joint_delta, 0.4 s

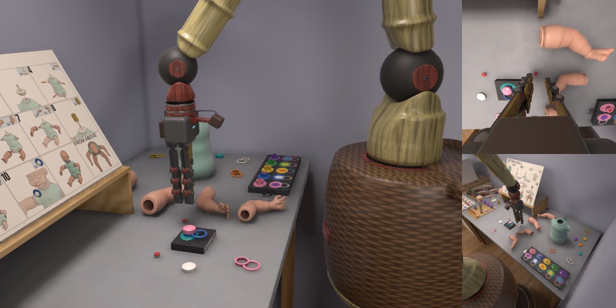R joints -3 10 37 97 -1 36 19, 532 26 75, -2 -1 -100, -26 -97 1, 28. Torso joints 245. Base. Camera 460 936 437, -3 -96 -29, -100 4 -1

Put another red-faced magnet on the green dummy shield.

R492526513487508466496500 B500500500
